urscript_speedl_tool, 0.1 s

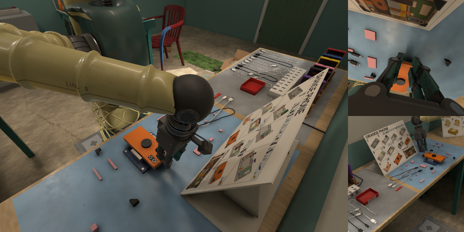R -19 406 288, -19 97 18, -71 -1 -70, 24. Base. Camera 480, -1 67 74, 100 1 0

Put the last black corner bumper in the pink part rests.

speedl(in_tool([-0.014, -0.073, 0.006, 0.00, 0.00, 0.00]), a=5)
rq_move(200)
set_base([0.000, 0.000, 0.00])
